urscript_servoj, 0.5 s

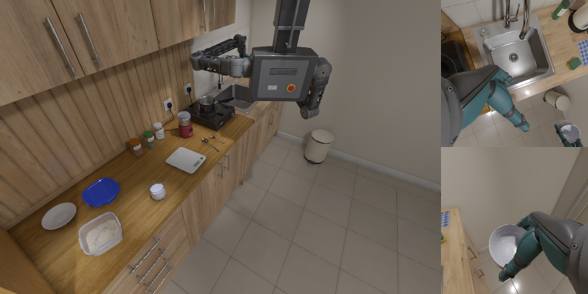R joints 3 9 -21 129 -34 -106 96, 478 -238 1119, 49 9 -87, 18 -98 0, 96, tips 15 -15 122, 21 108 123, 4 97 126, -12 92 122. L joints 78 58 -67 120 -91 83 -45, 474 120 1272, -2 -80 -59, -35 -55 76, 96, tips 15 12 123, 21 -106 124, 4 -106 125, -13 -107 122. Torso joints 534. Base. Camera -1189 292 1857, 75 3 -66, 4 -100 0
servoj([0.0599, 0.1576, -0.3649, 2.2446, -0.5943, -1.8494, 1.6711]) # right
rq_move(0) # right
set_thumb([0.015, -0.015, 0.122]) # right
set_index([0.021, 0.108, 0.123]) # right
set_middle([0.004, 0.097, 0.126]) # right
set_ring([-0.012, 0.092, 0.122]) # right
servoj([1.3595, 1.0051, -1.1743, 2.0935, -1.5803, 1.4400, -0.7811]) # left
rq_move(0) # left
set_thumb([0.015, 0.012, 0.123]) # left
set_index([0.021, -0.106, 0.124]) # left
set_middle([0.004, -0.106, 0.125]) # left
set_ring([-0.013, -0.107, 0.122]) # left
set_torso([0.534])
set_base([0.000, 0.000, 0.0000])

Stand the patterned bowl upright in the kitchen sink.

servoj([0.0579, 0.1584, -0.3638, 2.2480, -0.5927, -1.8479, 1.6710]) # right
rq_move(23) # right
set_thumb([0.013, 0.004, 0.125]) # right
set_index([0.019, 0.085, 0.129]) # right
set_middle([0.006, 0.077, 0.125]) # right
set_ring([-0.012, 0.090, 0.122]) # right
servoj([1.3598, 1.0039, -1.1748, 2.0930, -1.5801, 1.4413, -0.7813]) # left
set_base([0.040, -0.024, 0.3294])
